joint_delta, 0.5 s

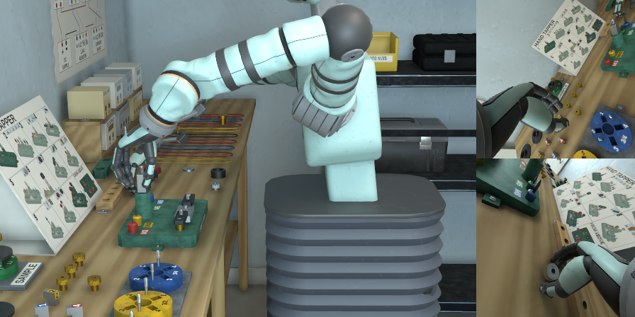R joints 67 65 -75 102 88 -42 15, 511 -177 15, 0 0 -100, 65 76 0, 40, tips 12 13 104, 20 66 105, 5 66 105. L joints 38 129 -47 114 148 -40 -17, 397 451 217, 0 0 -100, -94 34 0, 19, tips 13 -23 105, 20 -55 105, 5 -55 105. Torso joints 254. Base. Camera 133 1800 617, 6 -96 -26, -100 -6 -1

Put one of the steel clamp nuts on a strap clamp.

R500500500500500500500483t500508500i500491500m500490500 L500500500500500500500501t500500500m500499500 B500500500
